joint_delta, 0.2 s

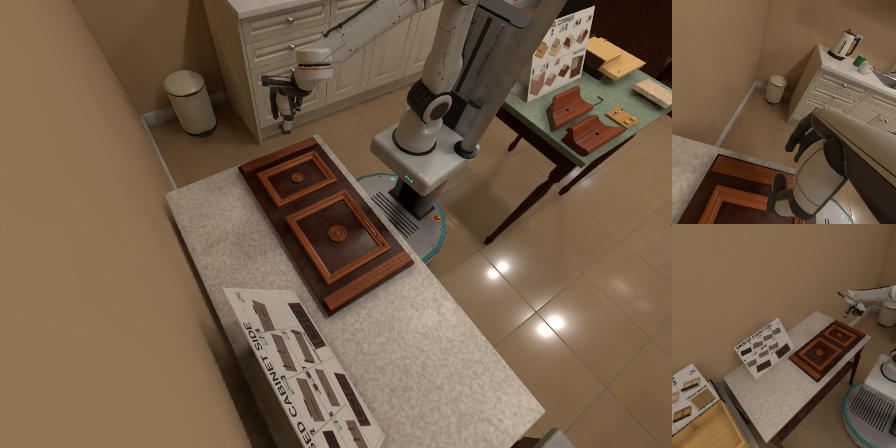R joints 16 -1 118 -57 69 97, 504 -240 168, 25 2 -97, -30 -95 -10, 27, tips 24 33 155, 23 100 157, 9 62 105, -14 57 94, -30 55 85. Torso joints 455. Base. Camera 907 449 873, -38 -35 -86, -76 64 7

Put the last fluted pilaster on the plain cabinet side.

R466393594466498669500t500500500i500501500m500500500r500500500l500501499
